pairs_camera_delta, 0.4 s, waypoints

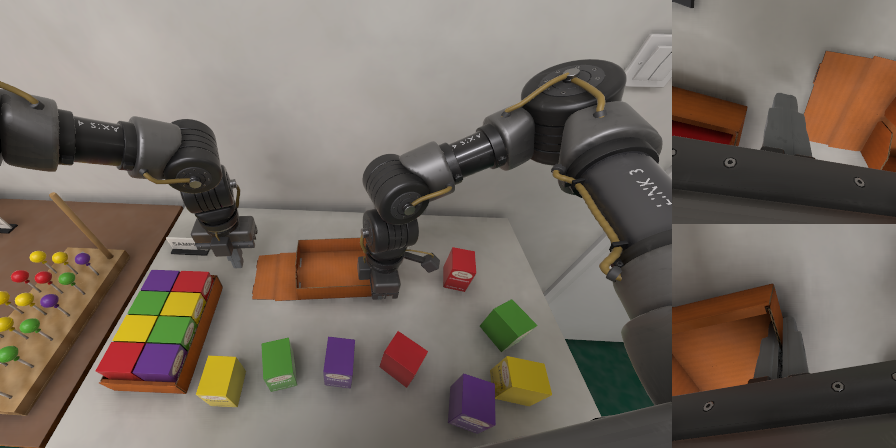R 87 147 636, 0 67 74, 5 74 -67, 1. L -217 83 652, 0 68 73, 100 -3 3, 0. Base. Head -10 47. Camera 582, 0 -68 -73

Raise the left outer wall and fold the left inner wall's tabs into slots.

R: position x=+0 y=+7 z=+8 rotation rx=-0.4 ry=+0.1 rz=+0.0 grip=-1 | L: position x=+1 y=-1 z=+4 rotation rx=-0.1 ry=-0.1 rz=+0.0 grip=+1 | base forward=+0 left=+0 turn_left=+0.0
